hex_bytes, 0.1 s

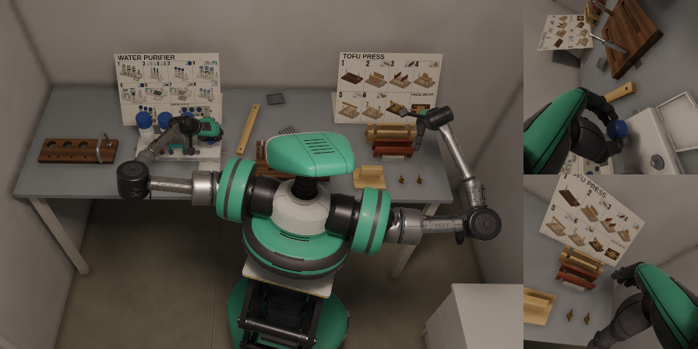R 548 1227 1079, 0 100 0, 26 0 97, 96, tips 15 -12 123, 21 106 124, 4 106 125, -13 107 122, -28 104 102. L -186 1425 1223, -10 92 39, -97 0 -23, 25, tips 15 -26 124, 23 -67 125, 7 -65 125, -10 -42 56, -22 -42 51. Base. Camera 1533, 1 80 59, 100 -1 0

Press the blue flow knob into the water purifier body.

80080080080080080000080080080080080080080080080080080080080080080082D8D7864800800800E47800800800800800800800800800800800800800800800800800800
